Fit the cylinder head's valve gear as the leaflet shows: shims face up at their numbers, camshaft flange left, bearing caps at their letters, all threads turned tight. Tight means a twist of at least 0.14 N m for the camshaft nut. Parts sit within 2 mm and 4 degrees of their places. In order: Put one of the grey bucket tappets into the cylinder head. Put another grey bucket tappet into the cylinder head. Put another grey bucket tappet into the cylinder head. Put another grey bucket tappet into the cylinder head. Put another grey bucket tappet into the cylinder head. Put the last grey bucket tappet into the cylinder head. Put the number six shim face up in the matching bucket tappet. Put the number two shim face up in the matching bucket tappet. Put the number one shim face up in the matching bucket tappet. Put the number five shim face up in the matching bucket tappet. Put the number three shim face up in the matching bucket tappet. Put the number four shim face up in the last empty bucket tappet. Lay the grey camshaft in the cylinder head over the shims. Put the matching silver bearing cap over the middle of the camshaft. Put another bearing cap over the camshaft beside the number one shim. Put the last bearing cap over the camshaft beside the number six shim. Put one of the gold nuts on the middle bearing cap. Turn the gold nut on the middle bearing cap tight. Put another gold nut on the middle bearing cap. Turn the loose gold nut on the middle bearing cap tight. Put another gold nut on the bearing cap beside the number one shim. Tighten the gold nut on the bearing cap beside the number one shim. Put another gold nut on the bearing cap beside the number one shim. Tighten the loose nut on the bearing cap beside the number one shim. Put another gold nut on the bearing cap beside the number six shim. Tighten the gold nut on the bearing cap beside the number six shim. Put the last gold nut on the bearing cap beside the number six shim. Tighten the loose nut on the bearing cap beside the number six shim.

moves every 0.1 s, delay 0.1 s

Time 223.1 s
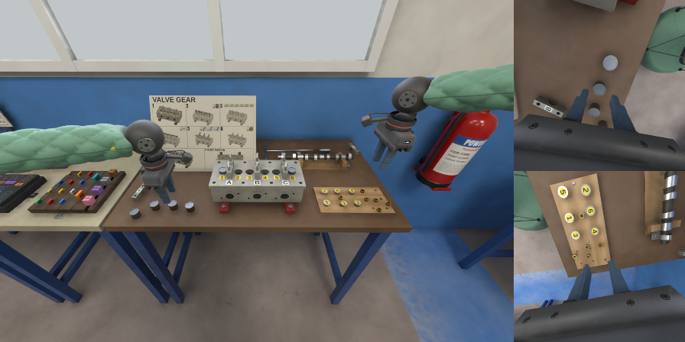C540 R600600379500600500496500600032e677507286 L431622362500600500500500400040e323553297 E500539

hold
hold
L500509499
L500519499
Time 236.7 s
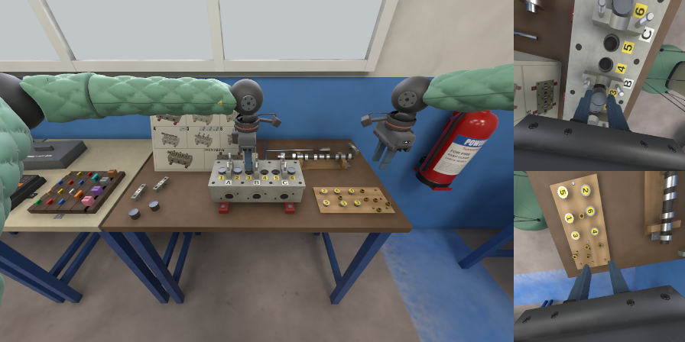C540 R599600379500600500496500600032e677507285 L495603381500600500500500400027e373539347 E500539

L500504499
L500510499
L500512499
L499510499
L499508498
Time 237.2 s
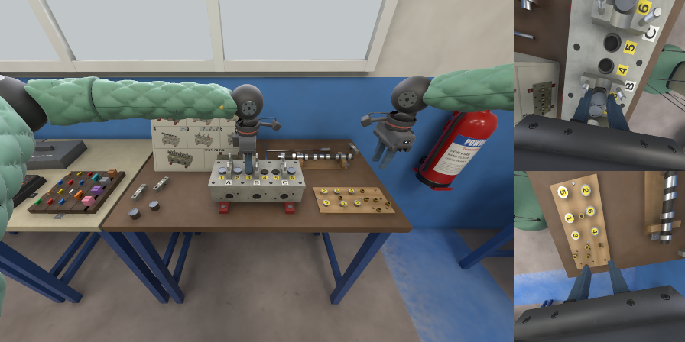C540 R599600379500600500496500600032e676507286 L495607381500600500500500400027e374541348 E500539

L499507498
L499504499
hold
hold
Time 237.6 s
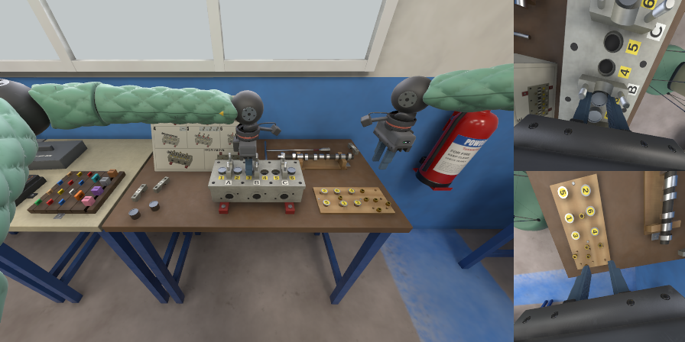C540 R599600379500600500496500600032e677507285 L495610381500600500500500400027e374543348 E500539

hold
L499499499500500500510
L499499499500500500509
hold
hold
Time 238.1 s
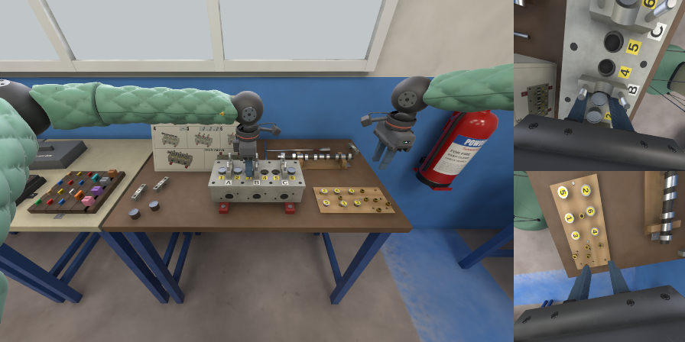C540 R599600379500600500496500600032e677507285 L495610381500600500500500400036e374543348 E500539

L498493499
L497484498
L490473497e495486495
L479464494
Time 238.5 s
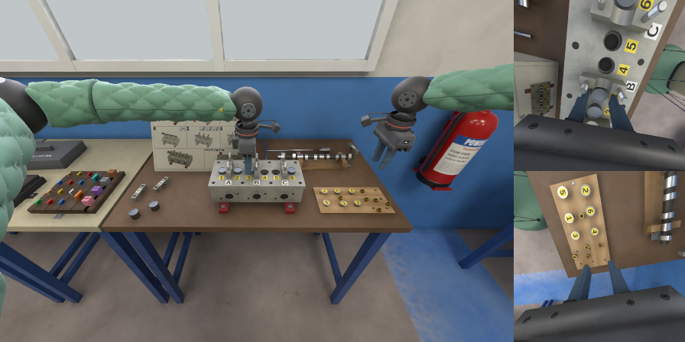C540 R599600378500600500496500600032e677507285 L494606380500600500500500400036e373542347 E500539

L467464491501500500504
L457475489
L450490488
L449505488
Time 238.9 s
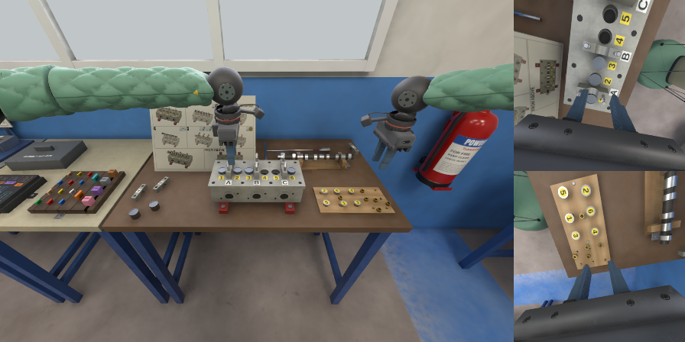C540 R599600379500600500496500600032e676507286 L480594377500600501500501400040e362535339 E500539

L450515488499500500500e463512470
L450519488
L449519487
L450518487
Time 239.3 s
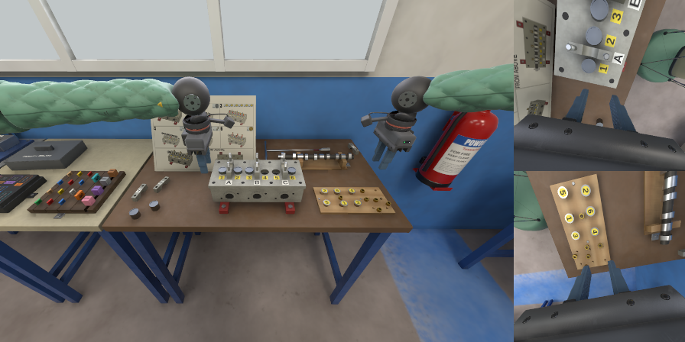C540 R600600379500600500496500600032e677507286 L460601372500600500500500400040e345539325 E500539

L450518488e469514464
L450518488e470513462
L451518488e473513462
L450519487e473515459
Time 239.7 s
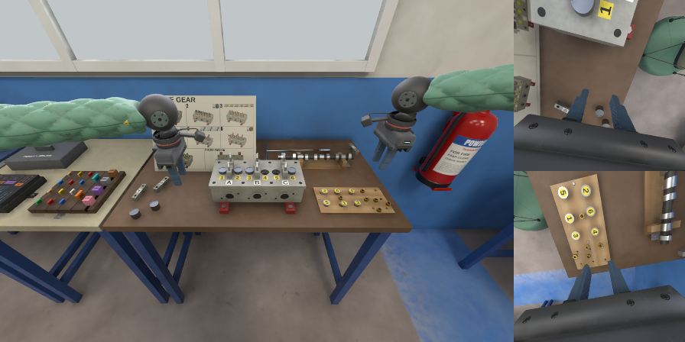C540 R600600379500600500496500600032e677507286 L439609368500600500500500400040e331546308 E500539

L450518488e476513459
L452518488e478513460
L463516491e485511470
L477517494e492507484
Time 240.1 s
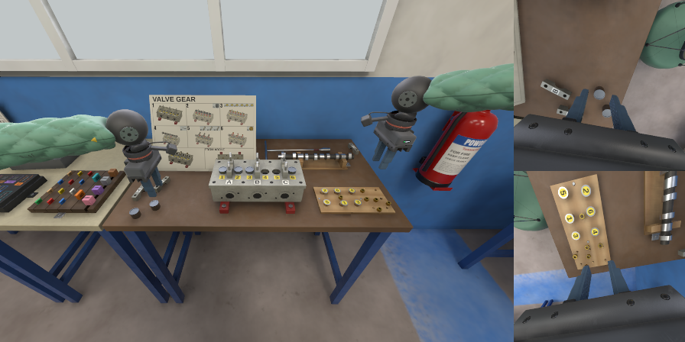C540 R600600379500600500496500600032e677507286 L420617363500600500500500400040e320551290 E500539

L491514497
L498506499
L500503499
hold
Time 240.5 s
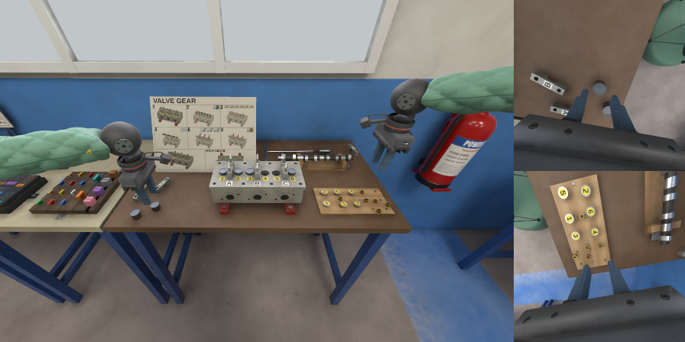C540 R600602379500600500496500600032e677507287 L416623362500600500500500400040e317554284 E500539

hold
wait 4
L501498499
L502498500
hold
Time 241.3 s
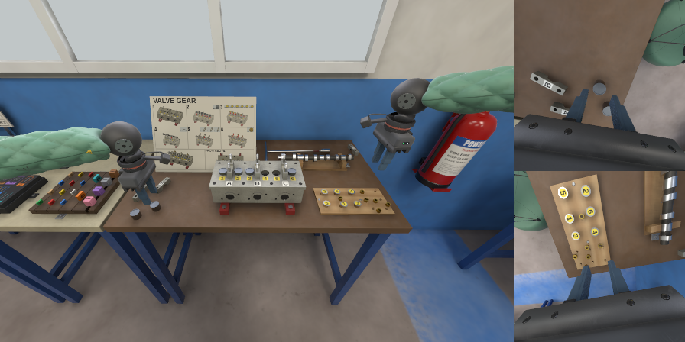C540 R600601379500600500496500600032e677507286 L416623362500600500500500400040e317554284 E500539

L500499499
hold
hold
L501509499
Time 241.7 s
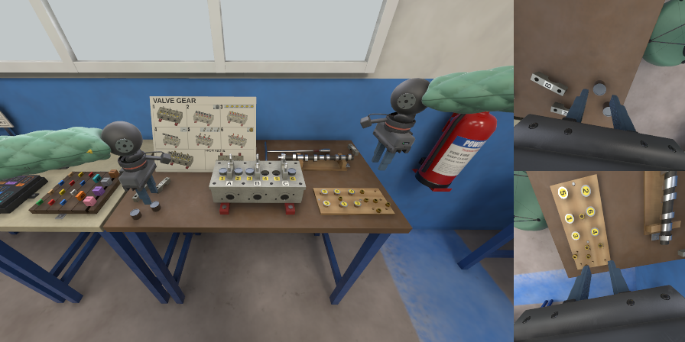C540 R600601379500600500496500600032e677507286 L416623362500600500500500400040e317554284 E500539

L501518500
L500522500
L500520499
L500512499
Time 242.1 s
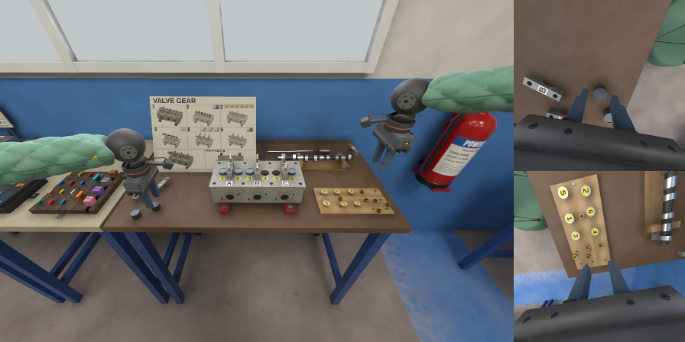C540 R600601379500600500496500600032e677507287 L416629363500600500500500400040e318556285 E500539

L500504499
hold
hold
L501499499500500500460
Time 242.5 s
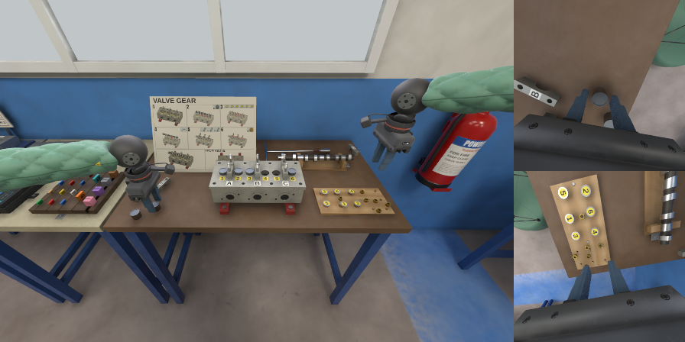C540 R600601379500600500496500600032e677507286 L416633362500600500500500400040e318557286 E500539

hold
hold
hold
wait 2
L502489500
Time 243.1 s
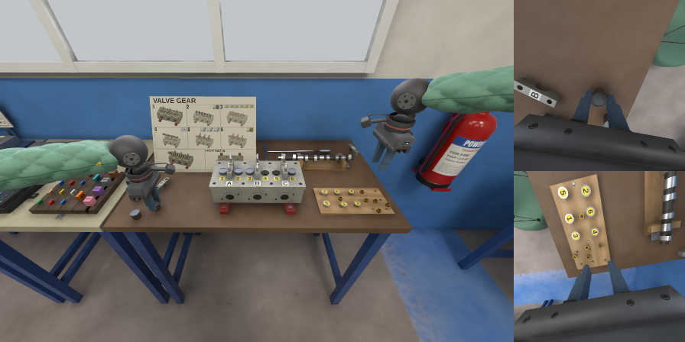C540 R600601379500600500496500600032e677507286 L416633362500600500500500400027e318557286 E500539

L508480501
Re496499506 L522472503e511489522
L535471506e517487535
L543468508e522487542
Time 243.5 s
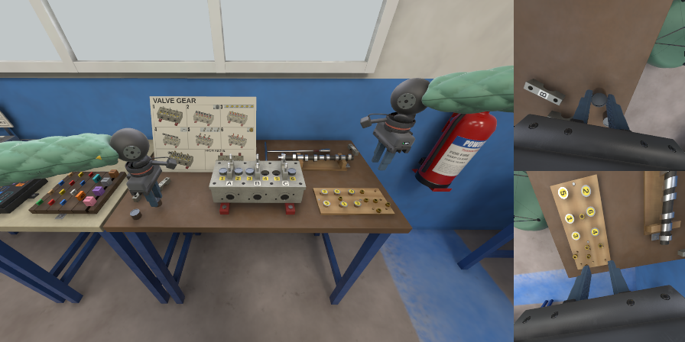C540 R600601379500600500496500600032e677507287 L420626363500600500500500400027e319555289 E500539

L545467508e525485543
L544468508
L545467508
L545467507
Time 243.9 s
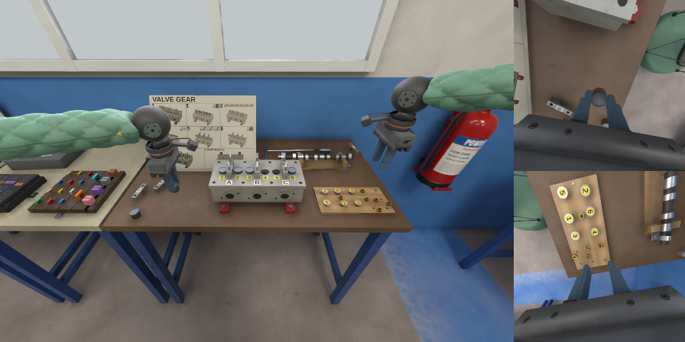C540 R600600379500600500496500600032e677506286 L438612367500600500500500400027e328547305 E500539

L545467507e533484540
L544469508e535482538
L544469508e536482536
L546470508e538485536
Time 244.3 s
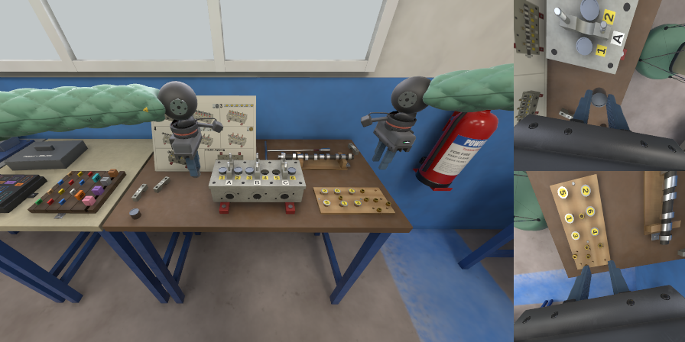C540 R600600379500600500496500600032e677506286 L457600371500600500500500400027e341540321 E500539

L546473508e539486534
L549478508e544486535
L550483509e546489534
L551487510e548493533
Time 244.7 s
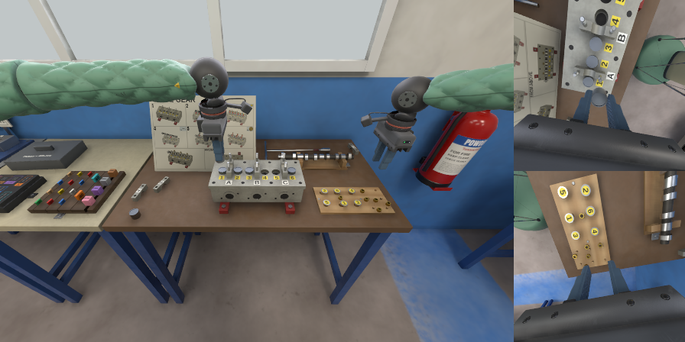C540 R600600379500600500496500600032e677506286 L477589374500600500500500400027e357533335 E500539

L551491510e549495531
L550500509e549499529
L545509507
L533525505
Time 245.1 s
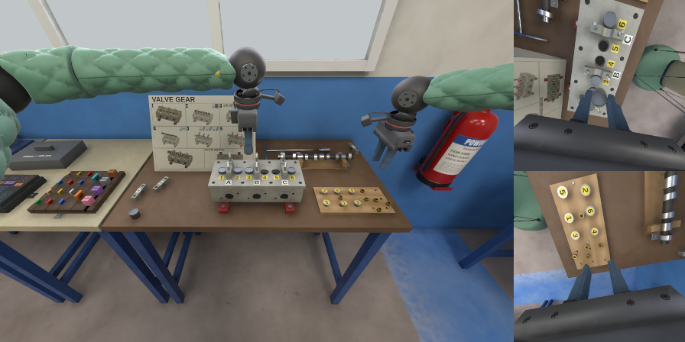C540 R599600379500600500496500600032e676506286 L498586379499600499500499400027e376529347 E500539

L519537503
L507537501
L501526500
L498514498
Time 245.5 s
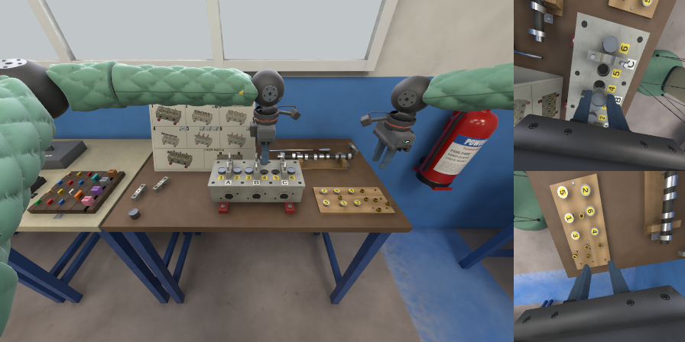C540 R599600379500600500496500600032e676506285 L508599381500600499500499400027e385536353 E500539

L499504498
hold
hold
hold
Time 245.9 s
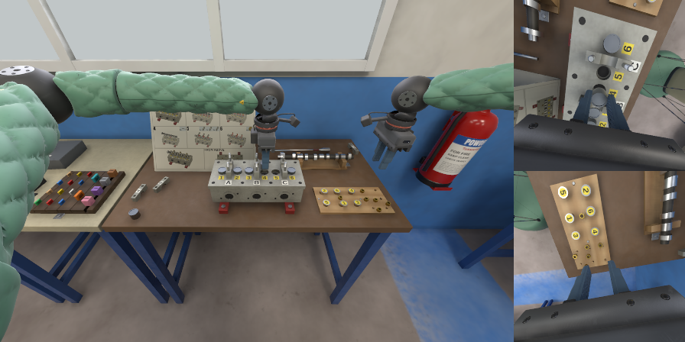C540 R599600378500600500496500600032e676506285 L508603381500600500500500400027e385538353 E500539

hold
hold
hold
L498498498
hold
